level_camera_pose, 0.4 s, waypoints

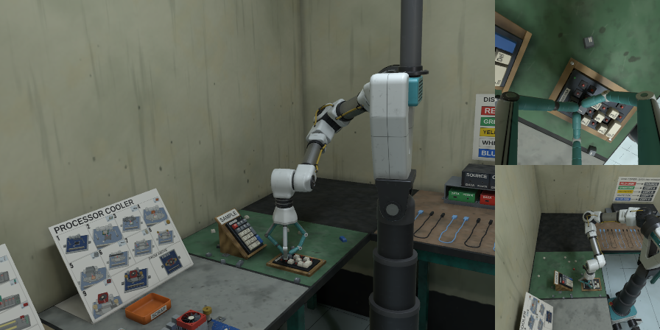R 95 716 1471, 0 100 0, 81 0 -58, 10, tips 0 -5 166, 14 7 168, -14 6 168. Base. Camera 724, -1 24 97, 100 6 0
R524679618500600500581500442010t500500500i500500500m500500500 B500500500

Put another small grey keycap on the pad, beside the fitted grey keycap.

R524679618500600500581500442008t500497501i498500499m502501499
